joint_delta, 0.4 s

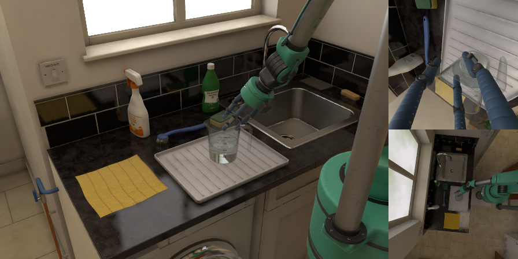R joints 2 -19 60 112 95 19 121, 568 80 290, 47 31 -83, -40 -76 -51, 57. Torso joints 208. Camera -350 802 953, 73 -45 -51, -53 -85 -1

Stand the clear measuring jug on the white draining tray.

R510499461535475504518516
